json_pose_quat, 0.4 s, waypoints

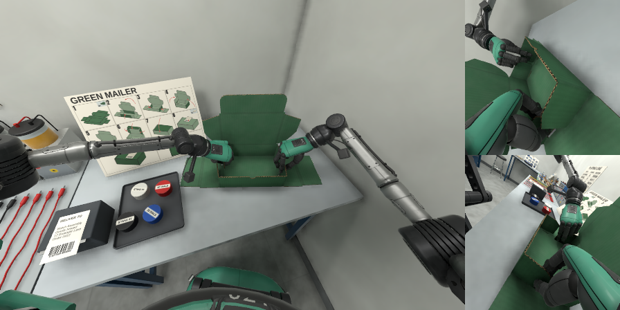R 499 -119 39, -11 15 -98, -14 98 16, 0, tips 18 41 122, 23 52 126, 5 51 124, -10 40 59, -19 32 71. L 515 110 27, 43 6 -90, -14 99 0, 0, tips 17 -41 122, 24 -54 126, 6 -51 123, -10 -43 56, -22 -42 51. Base. Head 8 42. Camera 128 11 510, 66 10 -75, 14 -99 -2
{"right": {"position": [0.499, -0.119, 0.039], "rotation": [0.047, 0.073, -0.993, -0.077], "gripper": 0.000, "thumb": [0.018, 0.041, 0.122], "index": [0.023, 0.052, 0.126], "middle": [0.005, 0.051, 0.124], "ring": [-0.010, 0.040, 0.059], "little": [-0.019, 0.032, 0.071]}, "left": {"position": [0.515, 0.110, 0.027], "rotation": [0.222, -0.068, 0.973, 0.017], "gripper": 0.000, "thumb": [0.017, -0.041, 0.122], "index": [0.024, -0.054, 0.126], "middle": [0.006, -0.051, 0.123], "ring": [-0.010, -0.043, 0.056], "little": [-0.022, -0.042, 0.051]}, "base": [0.000, 0.000, 0.000], "head": [0.140, 0.734]}

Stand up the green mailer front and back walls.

{"right": {"position": [0.502, -0.120, 0.033], "rotation": [0.156, 0.065, -0.984, -0.051], "thumb": [0.020, 0.071, 0.105], "index": [0.018, 0.030, 0.116], "middle": [0.005, 0.035, 0.114], "ring": [-0.010, 0.040, 0.060], "little": [-0.018, 0.032, 0.070]}, "left": {"position": [0.514, 0.110, 0.023], "rotation": [0.217, -0.068, 0.974, 0.018], "thumb": [0.018, -0.076, 0.100], "index": [0.020, -0.038, 0.120], "middle": [0.004, -0.034, 0.113], "ring": [-0.011, -0.043, 0.056], "little": [-0.021, -0.041, 0.052]}}
